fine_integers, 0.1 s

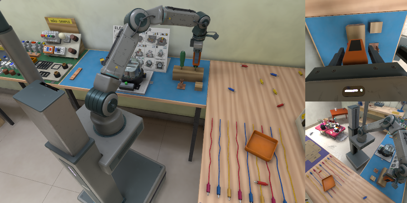R 641 -222 162, 0 0 -100, -96 -29 0, 65. Base. Camera -325 -520 824, 58 38 -72, 50 -87 -6
64149,-22199,16192,25271,-18653,-3,6542,0,0,0

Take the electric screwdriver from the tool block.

64189,-22203,16186,25271,-18656,11,6542,14,0,5
